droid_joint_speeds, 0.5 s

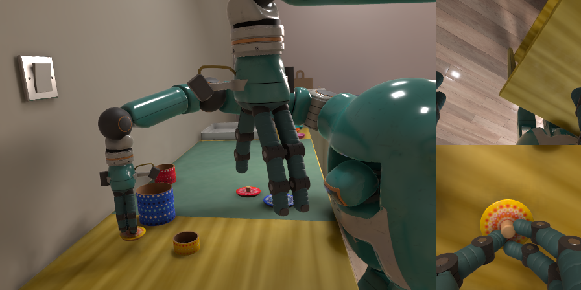R joints 118 44 -98 59 114 -79 -53, 632 -139 938, 1 6 -100, 0 100 6, 2, tips 0 -11 145, 12 13 147, -12 2 144. L joints 144 77 -96 100 -58 97 -39, 452 229 1136, 0 0 -100, 0 -100 0, 126, tips 0 75 145, 12 -74 147, -12 -74 147. Torso joints 429. Base. Camera 602 588 1268, -25 -94 -22, -96 27 -6

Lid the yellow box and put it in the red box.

[0.18, 0.26, -0.01, 0.89, -0.04, 0.15, 0.63, 1.00, 0.000, 0.000, 0.000, 0.000, 0.000, 0.000, 0.000, 0.000, 0.000, -0.01, -0.01, -0.01, 0.00, 0.00, -0.01, 0.00, 0.00, 0.000, 0.000, 0.000, 0.000, 0.000, 0.000, 0.000, 0.000, 0.000, 0.003, 0.000, 0.000, 0.000]
